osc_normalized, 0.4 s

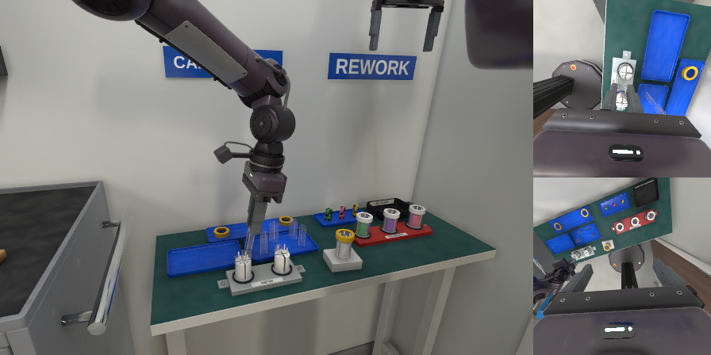R 443 30 496, 0 0 -100, 0 -100 0, 110. L 312 347 143, -4 16 -99, 97 26 1, 17. Base. Camera -216 367 439, 94 -8 -34, -8 -100 2

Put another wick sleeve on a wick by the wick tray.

[0.000, 0.000, 0.000, 0.000, 0.000, 0.000, -1.00, -0.001, 0.001, -0.026, -0.001, 0.001, 0.007, 0.74, 0.000, 0.000, 0.000]
